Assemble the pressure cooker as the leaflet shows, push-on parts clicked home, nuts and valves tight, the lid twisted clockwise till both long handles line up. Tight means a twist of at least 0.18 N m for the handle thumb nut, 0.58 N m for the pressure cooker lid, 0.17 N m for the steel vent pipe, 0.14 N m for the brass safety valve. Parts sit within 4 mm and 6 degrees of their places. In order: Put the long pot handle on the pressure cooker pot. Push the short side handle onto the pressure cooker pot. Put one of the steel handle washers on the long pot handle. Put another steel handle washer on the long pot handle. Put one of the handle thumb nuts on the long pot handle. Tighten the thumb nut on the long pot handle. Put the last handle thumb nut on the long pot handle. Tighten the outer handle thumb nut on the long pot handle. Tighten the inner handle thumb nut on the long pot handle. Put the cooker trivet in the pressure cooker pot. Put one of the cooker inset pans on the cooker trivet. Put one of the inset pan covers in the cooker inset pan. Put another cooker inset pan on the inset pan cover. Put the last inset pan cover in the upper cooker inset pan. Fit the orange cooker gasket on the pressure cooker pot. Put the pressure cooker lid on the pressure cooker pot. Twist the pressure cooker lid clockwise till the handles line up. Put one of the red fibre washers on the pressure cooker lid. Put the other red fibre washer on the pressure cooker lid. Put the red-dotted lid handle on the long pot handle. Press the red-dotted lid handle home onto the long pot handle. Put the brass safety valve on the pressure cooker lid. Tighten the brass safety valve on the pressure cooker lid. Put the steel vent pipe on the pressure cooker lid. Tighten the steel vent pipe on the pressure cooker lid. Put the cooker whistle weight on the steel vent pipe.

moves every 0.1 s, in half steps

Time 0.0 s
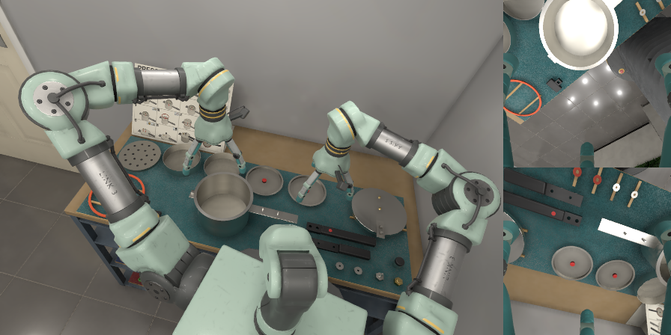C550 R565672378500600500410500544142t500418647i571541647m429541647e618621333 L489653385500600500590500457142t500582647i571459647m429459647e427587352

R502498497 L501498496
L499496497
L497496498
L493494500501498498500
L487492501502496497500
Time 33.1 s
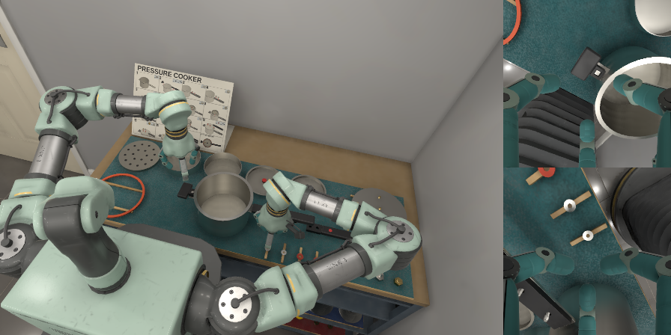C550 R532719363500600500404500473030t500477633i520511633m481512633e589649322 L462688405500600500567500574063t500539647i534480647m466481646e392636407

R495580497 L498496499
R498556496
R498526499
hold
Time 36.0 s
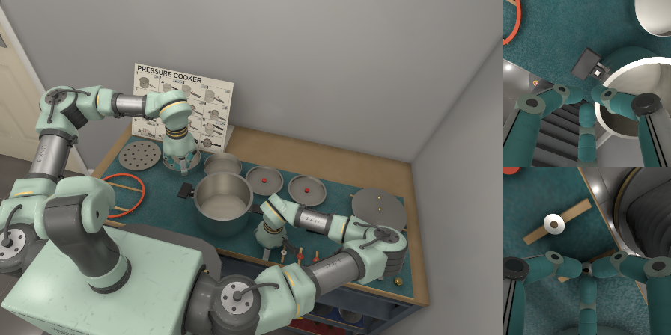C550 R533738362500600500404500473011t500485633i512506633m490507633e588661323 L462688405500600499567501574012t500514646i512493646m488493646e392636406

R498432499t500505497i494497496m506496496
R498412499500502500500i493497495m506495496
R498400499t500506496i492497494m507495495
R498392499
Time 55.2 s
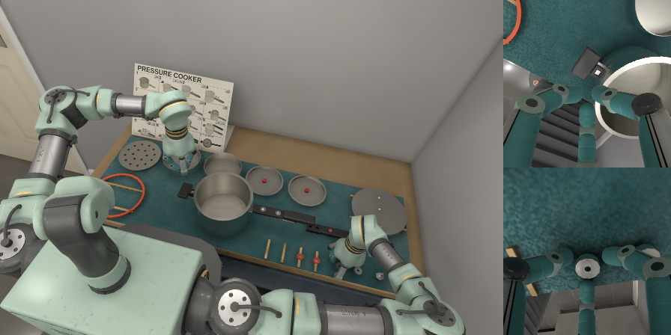C550 R591738346500600499557500418034t500477647i521512647m476514648e595653281 L462688404500600500567500574013t500515647i512493646m488493646e392635407

Rt500510500i490495500m511494500
Rt500504498i494497497m508495496
Rt500510495i487493493m513493493
Rt500515492i481488488m520489488
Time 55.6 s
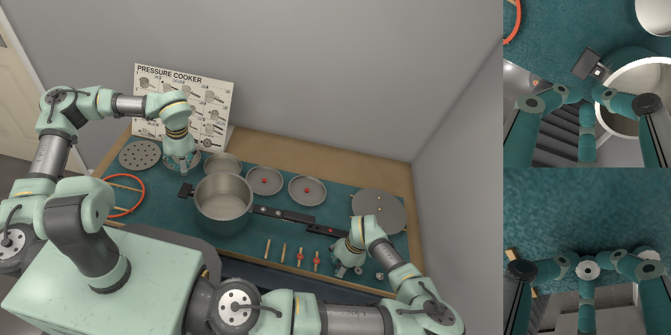C550 R591738347500600500557500418020t500483646i516510646m484509646e595653281 L462688405500600500567501574013t500515647i512493646m488493646e392636407

Rt500515492i481488488
R497494498t500509496i487491493m512494494
R497486498
R498474499
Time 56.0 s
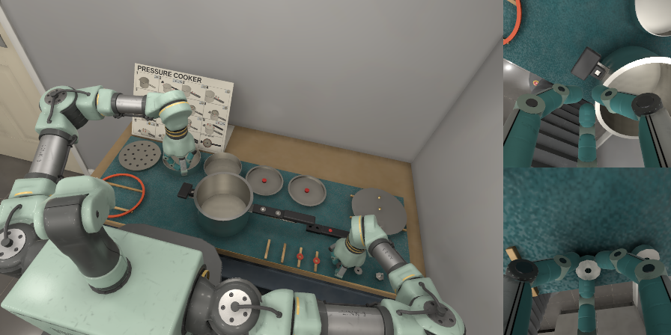C550 R591737347500600500557500418019t500483646i516509646m485509645e595653281 L462688404500600500567501574013t500515647i512493646m488493646e392636407

R497454501500498500500
R489434505500494500500
R471412514500484500500
R453396526500474500500
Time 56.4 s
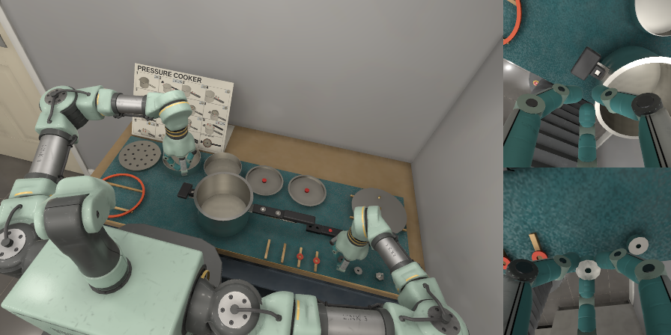C550 R588726348500600500561500421019t500483646i516509646m485509645e595652279 L462688404500600500567501574013t500515647i512493646m488493646e392635407

R435390538500462500500
R423392545498454499500t500512494i485490491m513493493e501458559
R411408553498446499500t500513494i483488490m515492492e498448581
R399426559500440500500t500515492i481487488m517491490e492442596
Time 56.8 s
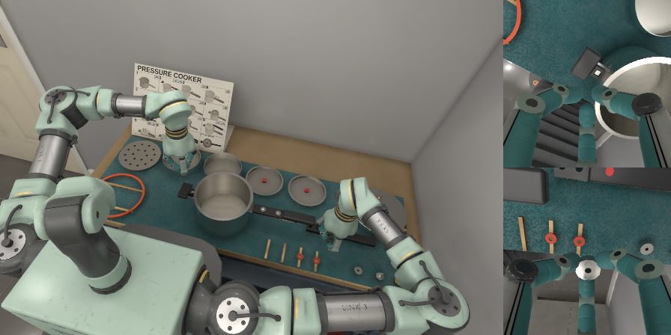C550 R575708357500600500581500442019t500483645i516509646m485508645e595646288 L462688405500600500567501574013t500515647i512493646m488493646e392636406

R387450566499434502500t500510496i487491493m511495495
R382468570499430502500
R378482572500426500500
R378486572502426501500t500511495i486490492m512494494
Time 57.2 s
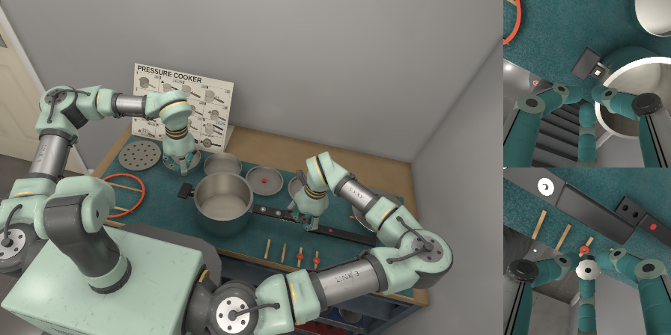C550 R554703370501600499598499482019t500483646i516508646m485509645e592637308 L462688405500600500567501574013t500515647i512493646m488493646e392635406

R377486571502426501500t500513493i483489490m514493492
R380486569501430503500t500514492i481488488m516491491
R389490563499434502500t500515492
R407498555502444501500i480487488m516491491
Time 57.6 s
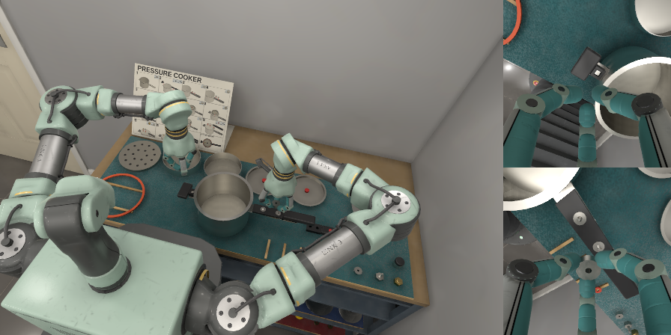C550 R534701383500600499597500525019t500484645i516509646m485509645e583631330 L462688405500600500567501574013t500515647i512493646m488493646e392635406

R435510535502462501500
R462518520502478501500t500509496i486490492m510495495
R485516507
hold
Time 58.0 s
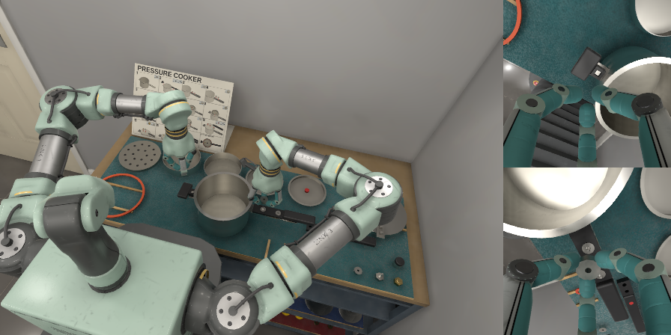C550 R527704387500600499592500538019t500483646i516508646m485509645e578632339 L462688404500600500568501574013t500515647i512493646m488493646e392635406

hold
hold
hold
R498508496
R501520496502500501500
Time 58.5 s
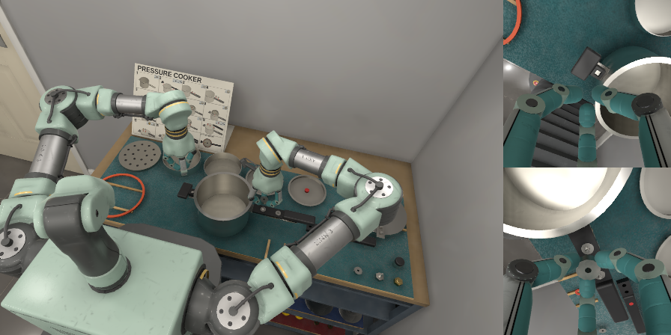C550 R528704387500600500592500538019t500483646i516508646m485509645e578632339 L462688404500600500567500574013t500515647i512493646m488493646e392635406

R502534494
R502538494
R501532496502500501500
R499522497
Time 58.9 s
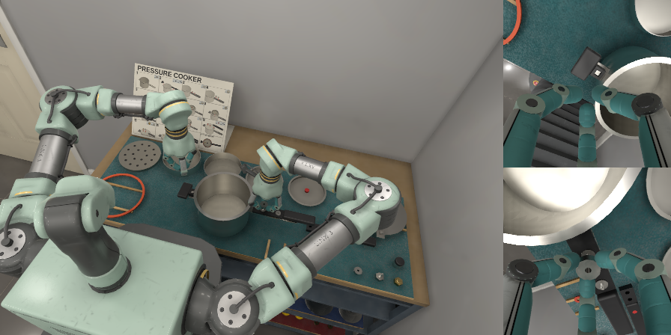C550 R528711386499600500592501538019t500483646i516508646m485509645e579636339 L462688404500600500567501574013t500515647i512493646m488493646e392635406

R498514499t501510495m509495496
R497512498
hold
Rt501511494i485490491m511494495
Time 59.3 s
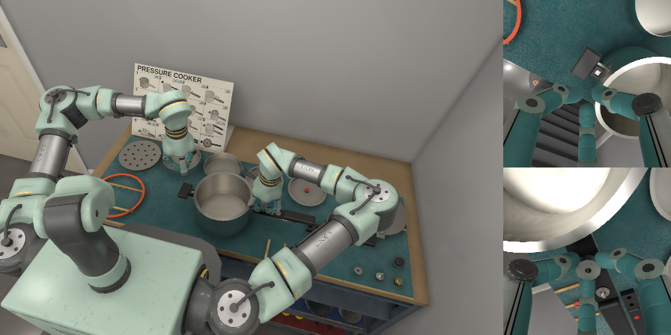C550 R528714386499600501593501538019t500483645i516508646m485509646e579638339 L462688404500600500567500574013t500515647i512493646m488493646e392635407

Rt501513493i483489489m513493493
Rt501514493i481488488m515491492
Rt501515493
Rt501511494i485490491m511493494
Rt500504498i495497497m504498498
Rt500499500i501500500m499501500
R501490498498500499500t500499500i501500500
R500482500499496497500
R500482500499476497500
R498488499499452497500
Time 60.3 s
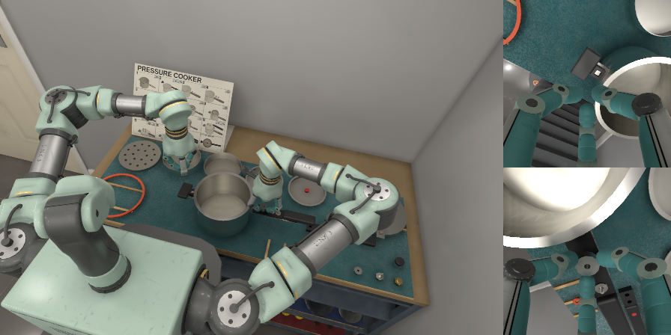C550 R528712386500600500591500541023t500481646i518509646m484509646e579637339 L462688405500600500567501574013t500515647i512493646m488493646e392635406

R498496499501428498500
R498496499500414500500t500502499e491480506
R498498499500406500500
R498496499500404500500i498500499
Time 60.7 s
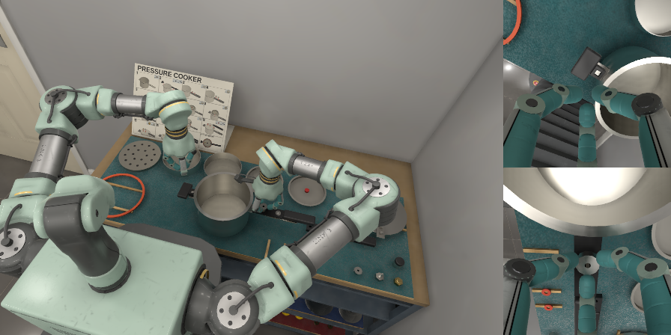C550 R528711386500600500561500579023t500481645i518509646m484509645e577633340 L462688405500600500567501574013t500515647i512493646m488493646e392635406

R498498499500402500500i499500500
R499498497501404498500
R499498497501412498500t500501500
R498498499500426500500
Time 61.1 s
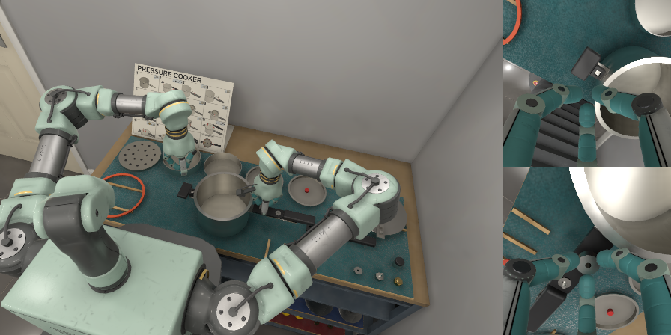C550 R528711386500600501507499600022t500482645i517510646m484509645e577631340 L462688405500600500567501574013t500515647i512493646m488493646e392635407

R497498498498452499500
Ri501497500
R498500496i502496500
Ri503496500
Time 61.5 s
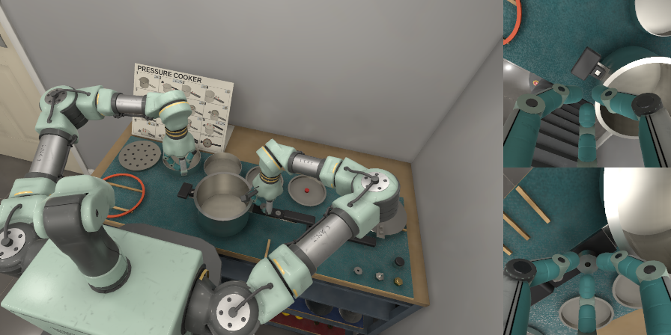C550 R528711387500600500485500599021t500482645i515511645m484509645e576630340 L462688405500600500567501574013t500515647i512493646m488493646e392635407

Ri504495500
Rt500497501i504498501m501499501
R498502496i503500501m502499501
hold
Rt500505498i496496498m505497497
R498504496500504500500t500505498i496496498m505497497
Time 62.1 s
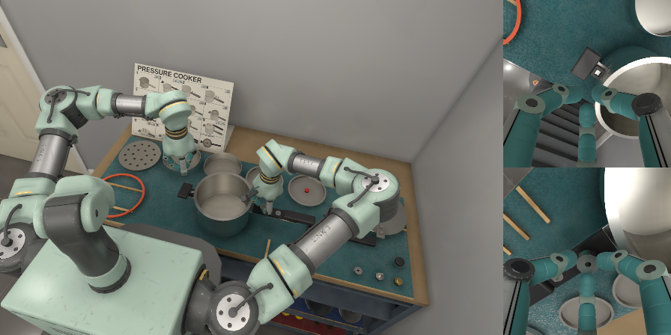C550 R528711387500600500485500599021t500480646i515510645m486508646e576630340 L462688404500600500567500574013t500515647i512493646m488493646e392635407

R498504496500524500500i496496498
R499502497500550500500
R499502497498586499500t500502500
R499502497498614499500i495498499
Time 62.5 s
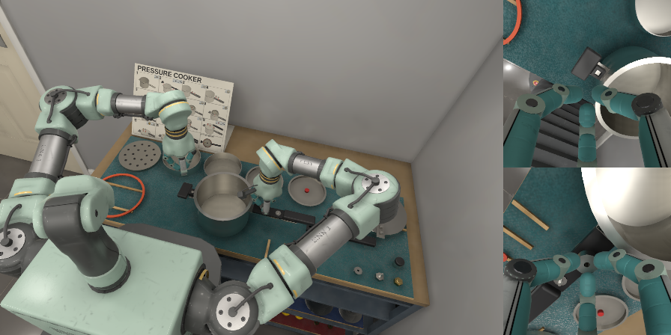C550 R528711387500600501510499600016t500483645i515508645m488508645e577631340 L462688404500600500567500574013t500515647i512493646m488493646e392635407

R498502496498630499500i495500499
R498502496500636500500m502497499
R499504497500636500500t500502500i496498499m503497499
R501504496499636502500t500503499m504497498
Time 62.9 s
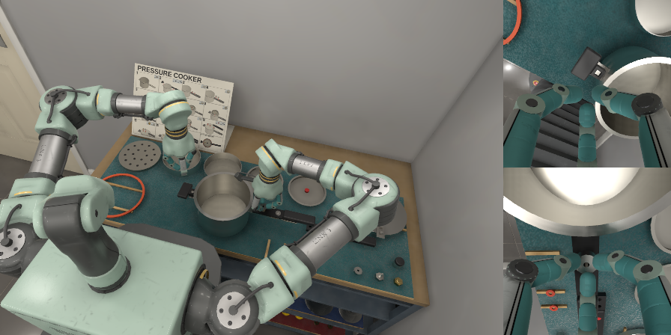C550 R528711387500600500578499562015t500484645i513508645m488508645e578634340 L462688404500600500567500574013t500515647i512493646m488493646e392635407

R499504497499636502500t500504499i495497498m505496498
R499504497500636500500t500505498i493497497m506495497
R498504496500636500500t500505498i492496497m507495497
R498504496500636500500t500505498i492496496m508494496
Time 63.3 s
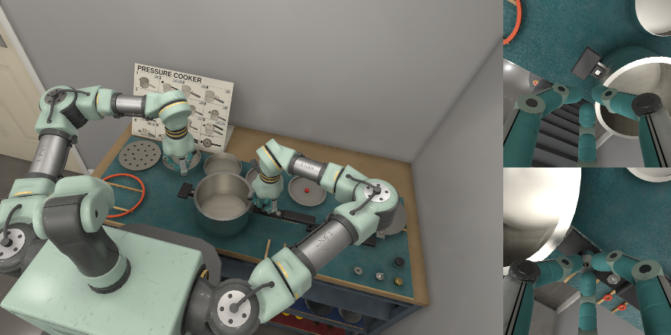C550 R528711386500600500599500486012t500487644i513506644m488508645e579638340 L462688404500600500567500574013t500515647i512493646m488493646e392635407

R498504496500636500500t500505498i491496496m509493495e504522501
R498504499500636500500i490495495m510493494
R498504499500636500500t500507497i489495494m511492493
R498504499500638500500i488494493m513492492
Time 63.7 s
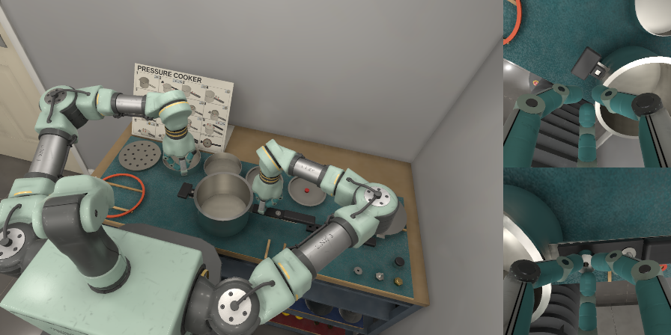C550 R528711386500600500557500418012t500487644i512506645m488508645e579642339 L462688404500600500567500574013t500515647i512493646m488493646e392635407

R498504499500638500500t500508496i487493493m514491492
R500504500500636500500t500509496i486493492m515490491
R500504500500636500500t500510495i485492491m516490490
R500504500500636500500i484491490m517489489
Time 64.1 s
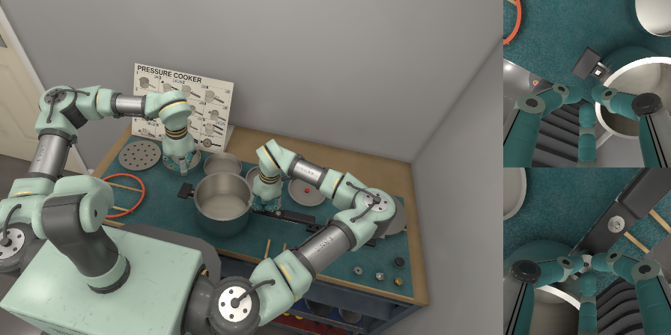C550 R528711386500600500479500402012t500487644i512507645m488508645e580647339 L462688404500600500567500574013t500515647i512493646m488493646e392635407

R500504500500638500500t500511494i483491489
R502504501500636500500i482490489m519488488
R502504501500636500500t500513493i481490488m520488487
R503504499500636500500i480489487m520487486
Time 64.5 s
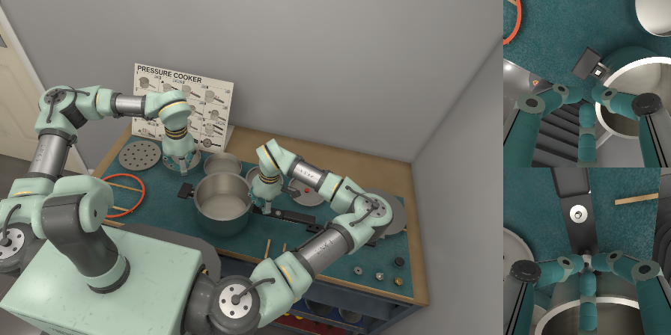C550 R528711386500600500414500449012t500487644i512507645m488508645e580652340 L462688404500600500567500574013t500515647i512493646m488493646e392635407

R503504499500638500500t500514492i479488486m521486485
R503504499500638500500t500515491i479488485m522486484
R503504499500638500500e495530504
R503504499500632500500
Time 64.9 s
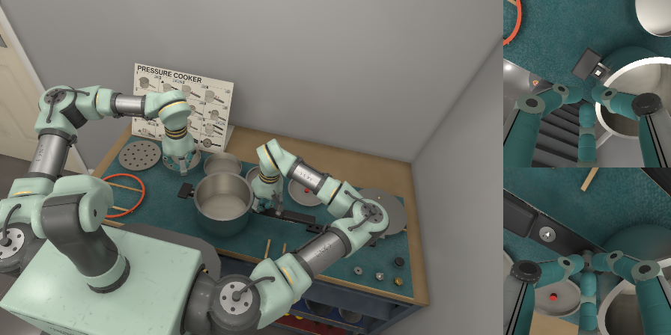C550 R528711386500600500404500529012t500488644i512507645m488508645e580658340 L462688405500600500567500574013t500515647i512493646m488493646e392635407

R504504498500614500500
R502504497500588500500
R502504497500554500500i478488484m523485483
hold
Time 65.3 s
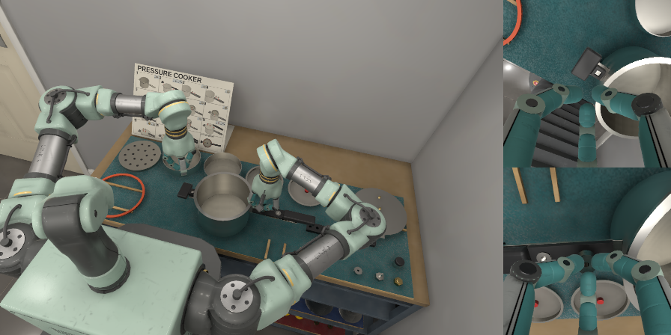C550 R528711387499600501435499576012t500488644i512507645m488508645e580661339 L462688405500600500567500574013t500515647i512493646m488493646e392635407

R502504497498510499500
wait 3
Rt500510494i484491490m517489489
Rt500500499i496498498m504496497
Rt500493502i504503502m495501501
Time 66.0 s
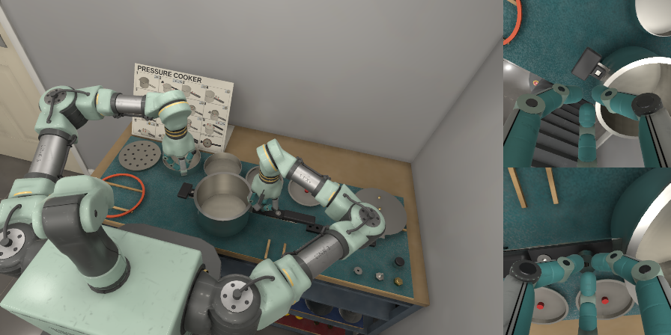C550 R528711387500600500437500578012t500487644i512507645m488508645e579661340 L462688404500600500567500574013t500515647i512493646m488493646e392635406

Rt500492502i506504502m494502501
Rt500491503i507504502m493503502
R502502497500498500500t500492503i507504503m494502502
R499500497500478500500t500498501i508504504m498501501
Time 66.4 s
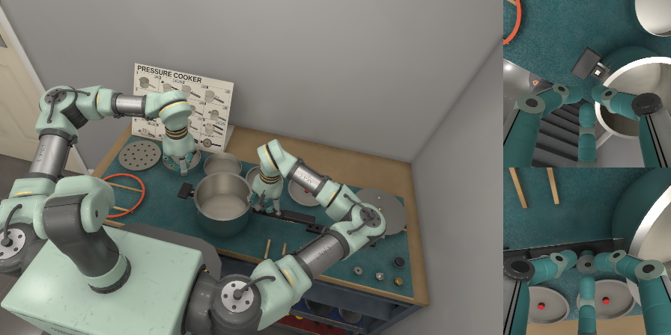C550 R528711386500600500437500578025t500478647i515509645m482511647e580661339 L462688404500600500568501574013t500515647i512493646m488493646e392635407

R499498497501452498500t500501500
R498496499501416498500i502501501m501500500
R499496497501390498500i498499499
R497496498500374500500
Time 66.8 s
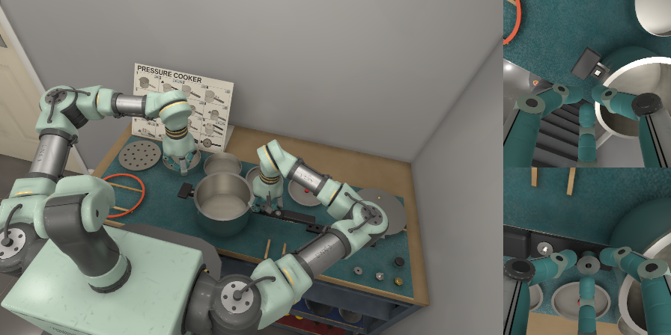C550 R528712386500600500410500544028t500479647i520512648m482511647e580658339 L462688404500600500568501574013t500515647i512493646m488493646e392635406

R498496499500368500500
R498496499500368500500
R498496499501368498500
R497496498501368498500i499499500
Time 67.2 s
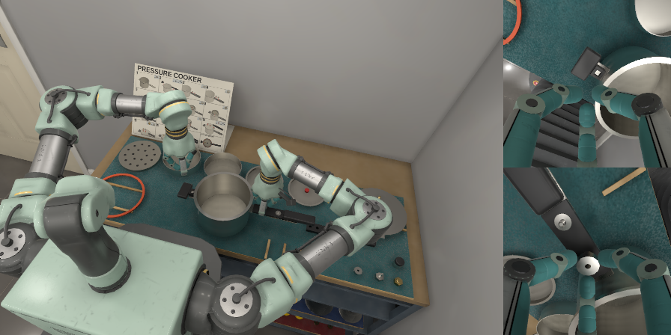C550 R528711386500600500406500465027t500479647i519511647m482511647e580653339 L462688405500600500567501574013t500515647i512493646m488493646e392635406

R497498498501366498500
R497498498498366499500m500501500
R498500496498366499500
R497500498500366500500m499503501
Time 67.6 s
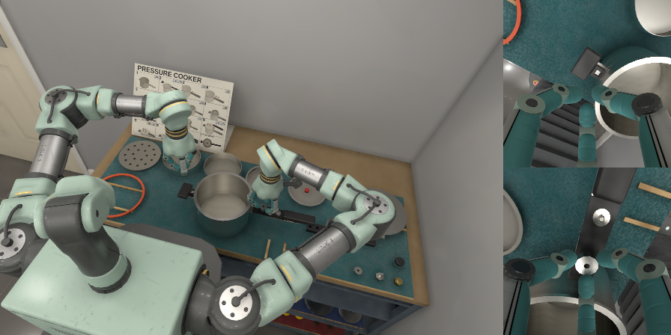C550 R528711386500600500462500408025t500479647i518510647m483509646e580648339 L462688404500600500567501574013t500515647i512493646m488493646e392635406

R498498499501366498500
R498496499501368498500m500501500
R499496497501368498500
R499498497500368500500
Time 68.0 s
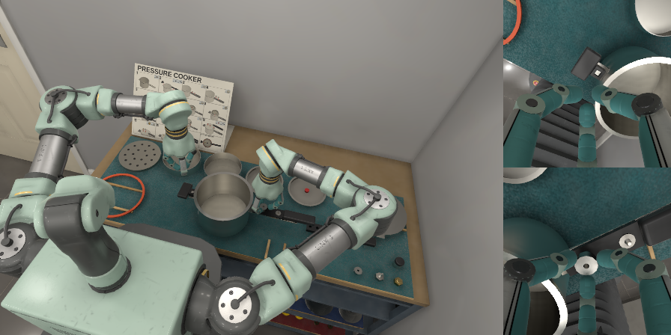C550 R528711386500600500541500409026t500479647i518510647m482511647e580643339 L462688404500600500567501574013t500515647i512493646m488493646e392635407

R498498499500366500500
R498498499500366500500
R498496499500366500500
R499496497500368500500
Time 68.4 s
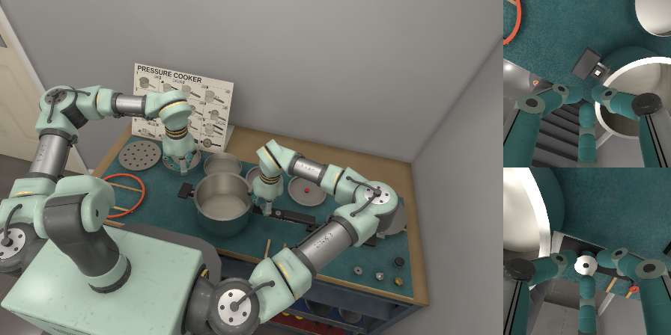C550 R528711386500600500595500469026t500479647i518510647m482511647e579640339 L462688405500600500567501574013t500515647i512493646m488493646e392635407

R498496499501368498500
R497498498501368498500e492474504
R497498498500366500500
R498498499498366499500
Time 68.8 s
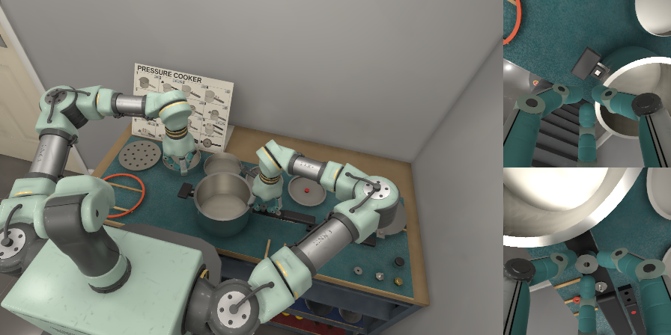C550 R528711386500600500588500548026t500479647i518510647m482511647e578635340 L462688404500600500567501574013t500515647i512493646m488493646e392635406

R498496499500368500500
R498496499500368500500
R499498497500372500500
R499500497501388498500
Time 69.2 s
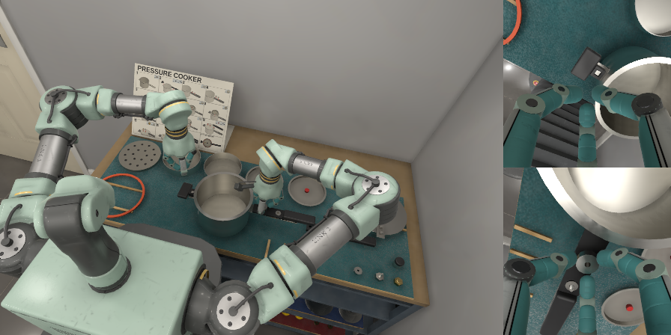C550 R528711386500600500525500597026t500479647i518510647m482511647e577632340 L462688404500600500567501574013t500515647i512493646m488493646e392635406

R498500499501414498500
R497500498500450500500
R498500496498478499500i502499500
R496500495498494499500i503498500
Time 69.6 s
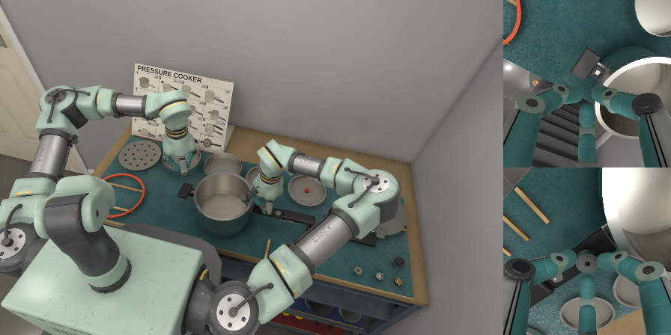C550 R529711387500600501486499599025t500479647i515512647m482511647e577630340 L462688405500600500567501574013t500515647i512493646m488493646e392635406

Ri504497500
Ri504497500
Rt500505500i503497500m504497500
Rt500505498i497494498m506496497
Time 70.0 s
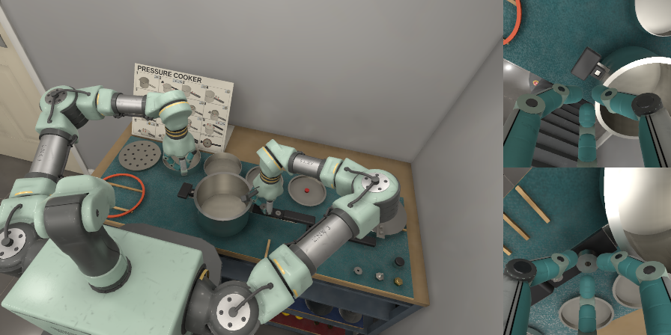C550 R529711387500600500485500599022t500481647i514512646m484510647e577630340 L462688405500600500567501574013t500515647i512493646m488493646e392635406

Rt500505498i496494498m507496497
Rt500506497i494493497m506496497
R498502496500504500500m504498499
R499502497500524500500t500504499
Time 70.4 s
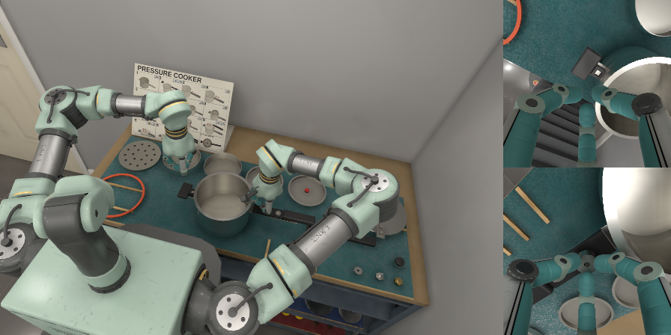C550 R528711387500600501486499599015t500485645i512510645m487507645e576630340 L462688404500600500567500574013t500515647i512493646m488493646e392635406

R499502497500550500500
R499502497498586499500t500503499i495495498m505497498
R499504497498614499500t500503498i494495497m505496497
R499504497500630500500t500504498i492495496m506495496
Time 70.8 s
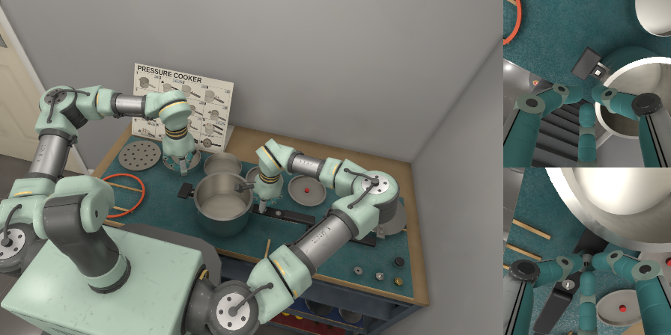C550 R528711387500600500538500593012t500487644i513507645m488508645e577632340 L462688404500600500567500574013t500515647i512493646m488493646e392635406

R499504494500636500500t500504499i491495496m507495496
R499504494500636500500t500504498i490495495m508494495
R498504496499636502500t500505498i489494494m509494495e503520502
R499504497499636502500t500506497i488494493m510493494
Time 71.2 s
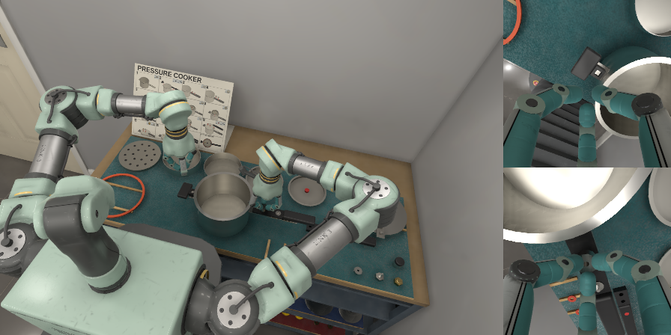C550 R528711386500600500593500536012t500487644i513507645m488508645e578635340 L462688404500600500567501574013t500515647i512493646m488493646e392635406

R498504496500636500500t500507497i487493493m511493493
R498504496500636500500i486493492m512492492
R498504499500636500500t500508496i485492491m513491492
R498504499500636500500t500509495i484491490m514491491
